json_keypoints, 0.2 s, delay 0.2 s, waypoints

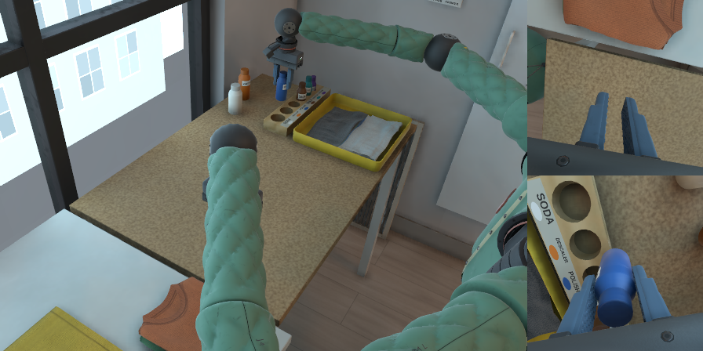R 906 -379 897, 1 0 -100, 100 0 1, 37. L 617 344 952, 0 0 -100, 100 0 0, 16. Base. Camera 225 941 1661, 38 -69 -62, -85 -52 6
{"right": {"points": [904.9, -379.2, 1017.4, 876.8, -379.4, 897.3, 934.3, -379.2, 897.6]}, "left": {"points": [617.7, 344.5, 1071.7, 635.6, 344.1, 951.7, 599.3, 343.9, 951.8]}, "base": [0.0, 0.0, 0.000]}

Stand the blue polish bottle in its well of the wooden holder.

{"right": {"points": [879.9, -396.8, 1015.4, 852.2, -397.8, 895.6, 906.3, -397.7, 895.3]}, "left": {"points": [616.5, 345.0, 1071.6, 635.6, 344.5, 951.7, 599.4, 344.3, 951.4]}, "base": [-0.6, 0.1, 0.000]}
